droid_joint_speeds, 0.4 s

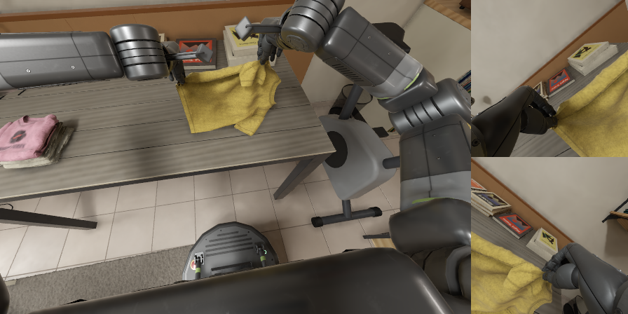R joints 91 42 -64 111 41 -86 59, 598 -189 982, 32 0 -95, 95 -1 32, 0, tips 16 43 125, 22 54 127, 3 49 126, -13 47 122, -28 49 110. L joints 116 32 -102 108 46 -72 88, 601 57 947, 32 0 -95, -95 0 -32, 0, tips 17 -40 125, 21 -54 127, 5 -49 125, -13 -47 122, -28 -49 109. Torso joints 181. Base. Head -9 52. Camera 148 -40 1246, 47 -7 -88, -15 -99 0

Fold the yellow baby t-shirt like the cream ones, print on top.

[-0.05, -0.13, -0.12, -0.43, 0.01, 0.24, -0.15, 1.00, 0.000, 0.000, 0.000, 0.000, 0.000, 0.000, 0.000, 0.000, 0.000, 0.000, 0.000, 0.000, 0.000, 0.000, 0.000, -0.19, -0.13, -0.03, -0.45, 0.05, 0.26, -0.20, 1.00, 0.000, 0.000, 0.000, 0.000, 0.000, 0.000, 0.000, 0.000, 0.000, 0.000, 0.000, 0.000, 0.000, 0.000, 0.000, 0.001, 0.000, 0.000, 0.000, 0.00, 0.00]
